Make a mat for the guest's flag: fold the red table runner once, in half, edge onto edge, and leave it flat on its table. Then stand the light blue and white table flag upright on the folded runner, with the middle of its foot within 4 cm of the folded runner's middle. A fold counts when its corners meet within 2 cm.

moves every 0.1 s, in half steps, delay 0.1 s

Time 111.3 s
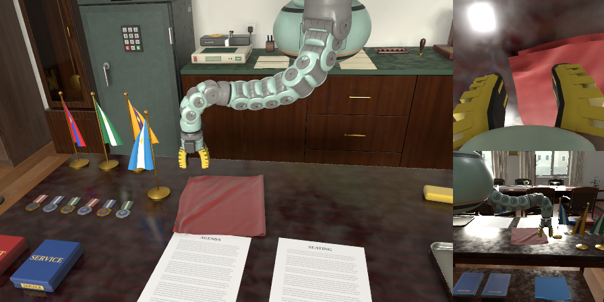C528 R466646507500600500599500490045e506591515

R499454498e500456500
R500446497e500454503
R498446501e500450503
R500450500e500450500
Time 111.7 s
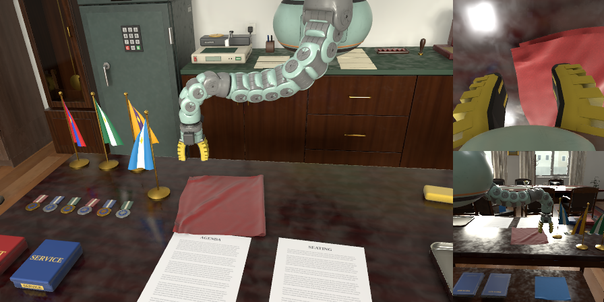C528 R466638507500600500599500490045e506584515

R502454499e502452499
R500454500e500454500
R500454500e500454500
R500454500e500452500
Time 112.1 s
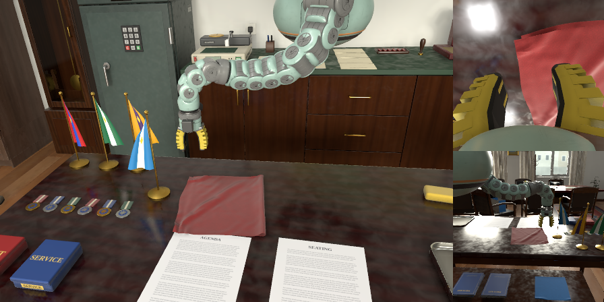C528 R466628507500600500599500490045e506574515

R500460500e502454499
R501470502e502460496
R500484500e500478497
hold
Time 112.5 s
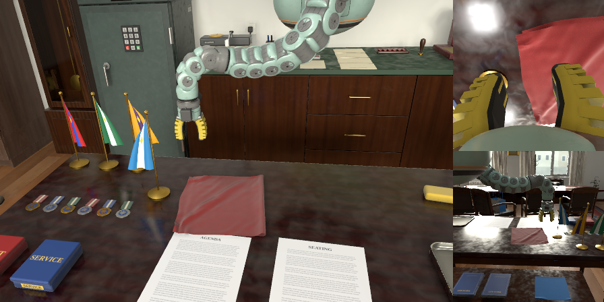C528 R466619507501600500599499490045e506564514

hold
R500498500
hold
hold
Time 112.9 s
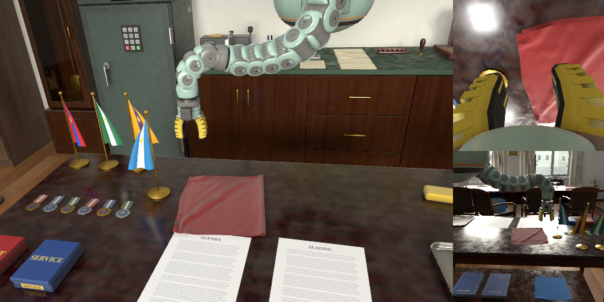C528 R466619507500600500599500490045e506564515

R502492496497514502500
R505484491494528505497
R510474487491542507500
R513470485489550509500
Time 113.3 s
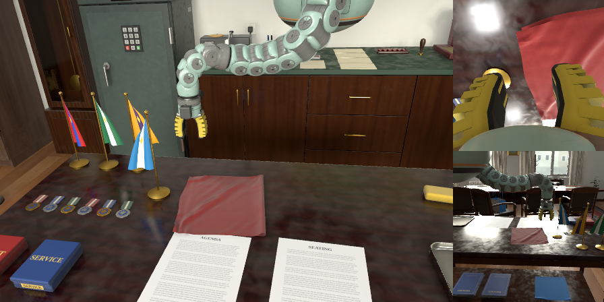C528 R467617506498600498597502477045e508564518

R517468482487556510500
R517466479486558508497
R517466479486558508500e519490528
R514466479486558508500
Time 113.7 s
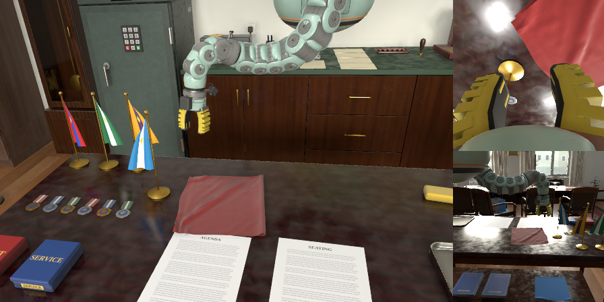C528 R469611502489599493584505446042e511564523

R515466481487558510500
R515468481486556508497
R514468482487556510500
R511468481487554510500e511482507
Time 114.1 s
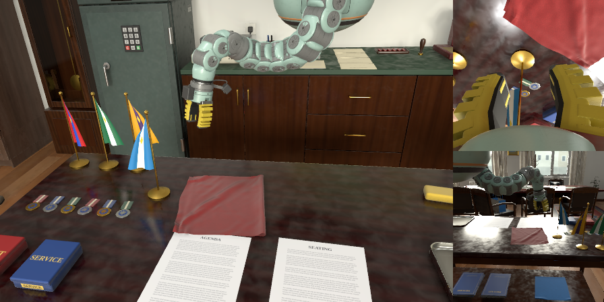C528 R473603498478597491552504415041e515562527

R509472485489546509500e508480507
R507480489491534505500
R505490494496518501500
hold
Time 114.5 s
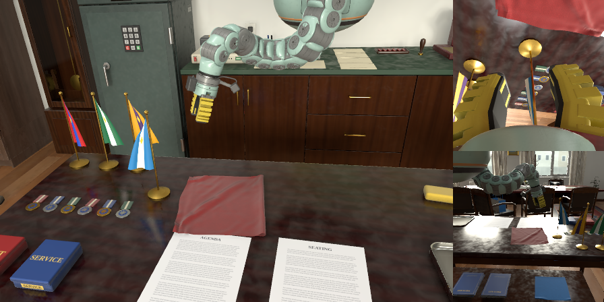C528 R475598495470595492526500403041e516560528

hold
R500500500500500500500
hold
hold
R471492495498500507500
